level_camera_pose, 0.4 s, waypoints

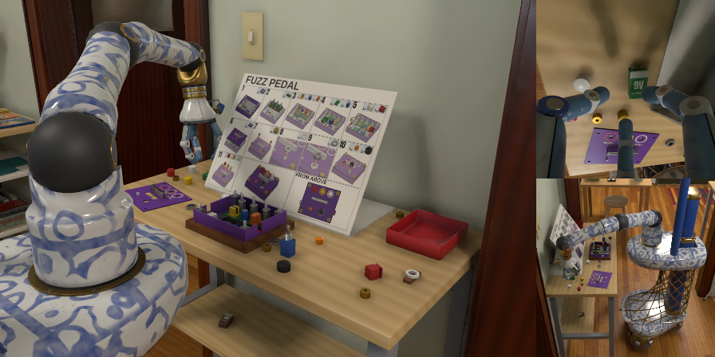R -169 375 1217, 10 98 -15, 41 -18 -90, 42, tips 0 -29 147, 25 15 146, -25 15 146. Base. Camera 432, 0 34 94, 100 0 0
R458594554510598485541482410042t500500500i500500500m500500500 B500500500

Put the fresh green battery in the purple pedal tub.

R462603550510599486541483411043m499501500
